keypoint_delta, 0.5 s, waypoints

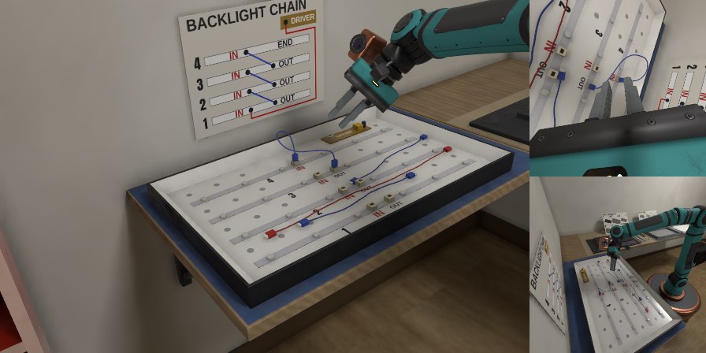R 134 391 951, -69 72 1, -71 -68 20, 21. Camera 554, -3 48 88, 100 7 0

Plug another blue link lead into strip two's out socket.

R530527529511481403512508438
